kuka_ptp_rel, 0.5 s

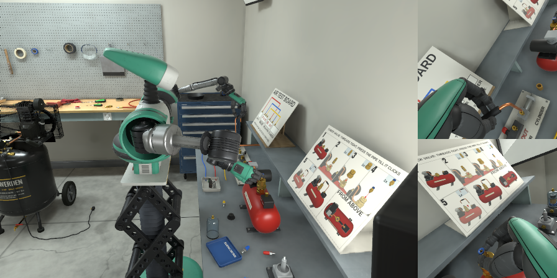R joints 98 31 -126 126 -164 99 14, 476 -93 232, 78 33 -53, 42 -90 7, 2, tips 16 36 124, 16 60 126, 7 45 64, -10 42 57, -22 42 52. L joints 78 88 -60 110 100 -68 -7, 442 351 372, 1 0 -100, -87 50 -1, 8, tips 15 -35 124, 24 -58 125, 6 -58 125, -10 -43 56, -22 -42 51. Torso joints 368. Base. Camera 184 -1119 818, 6 93 -37, 100 -6 0

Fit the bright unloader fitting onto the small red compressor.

R: PTP_REL {A1 -0.01, A2 0.00, A3 0.01, A4 0.04, A5 -0.01, A6 0.05, A7 0.01}
R: GRIP(15.5)
R: SET_thumb({thumb_x -0.9, thumb_y -9.9, thumb_z 0.4})
R: SET_index({index_x -0.5, index_y 7.5, index_z 0.4})
R: SET_middle({middle_x 0.0, middle_y 0.0, middle_z 4.4})
R: SET_ring({ring_x 0.1, ring_y -2.0, ring_z 3.4})
R: SET_little({little_x -0.2, little_y -0.7, little_z 3.9})
L: PTP_REL {A1 0.00, A2 0.06, A3 0.00, A4 0.05, A5 0.03, A6 0.02, A7 -0.01}
L: GRIP(0.0)
